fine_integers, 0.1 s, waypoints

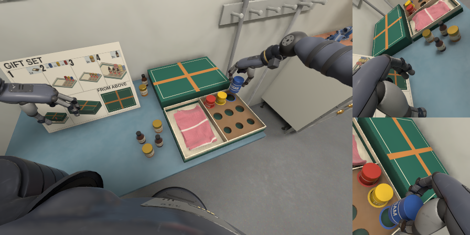R 668 -144 143, 0 0 -100, 40 92 0, 41, tips 14 17 124, 24 72 125, 6 74 125, -10 43 56, -22 42 51. L 269 439 204, 0 0 -100, -70 71 0, 65, tips 15 -7 125, 24 -87 126, 6 -87 125, -10 -40 66, -21 -39 59. Base. Head 14 55. Camera 121 17 550, 56 14 -82, 24 -97 0
66802,-14417,14259,-6418,-30712,-21,4061,1441,1741,12434,2391,7238,12527,622,7365,12550,-1036,4291,5570,-2211,4216,5057,26854,43893,20447,11956,-29046,-19,6540,1492,-655,12472,2371,-8706,12573,624,-8685,12545,-983,-4020,6596,-2096,-3878,5918,0,0,0,2456,9597

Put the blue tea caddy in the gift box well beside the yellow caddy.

67433,-14750,10479,-6615,-30728,-72,2605,1499,3944,11939,2263,6309,12335,651,6159,12154,-1010,4233,5599,-2156,4171,5087,26873,43947,20493,11955,-29043,-12,6585,1487,-685,12473,2369,-8723,12573,620,-8726,12545,-990,-4062,6584,-2137,-3889,5815,103,0,10,2366,9555
